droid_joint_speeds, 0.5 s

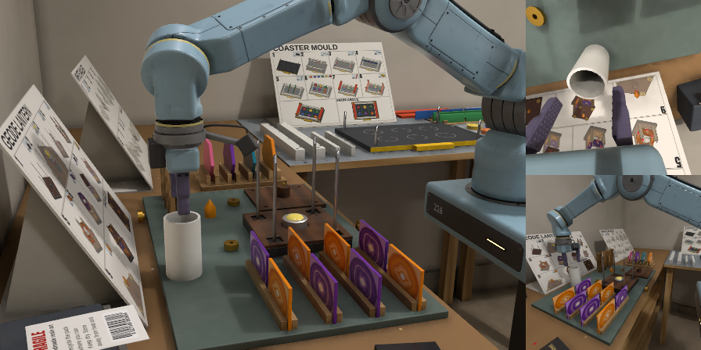R joints -18 56 -12 57 -12 80 -16, 714 144 134, 0 0 -100, 0 100 0, 68. Torso joints 531. Base. Camera 806 905 406, -25 -92 -29, -97 26 0

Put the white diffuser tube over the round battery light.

[0.01, 0.03, 0.01, 0.07, 0.05, -0.13, 0.03, 0.06, 0.000, 0.000, 0.000, 0.000]
